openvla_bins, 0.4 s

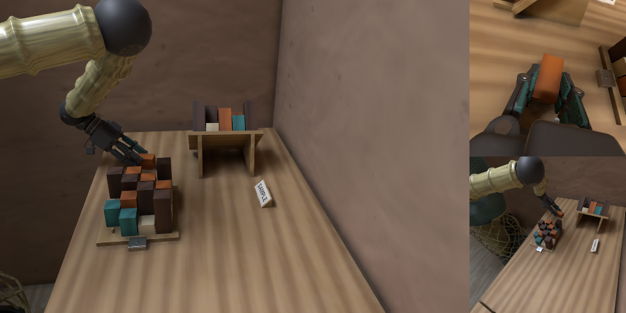R -314 4 1173, 75 61 28, -5 47 -88, 37. Base. Camera 591, 3 -88 -47

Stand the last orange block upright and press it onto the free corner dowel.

135 90 100 125 115 144 1 128 128 128
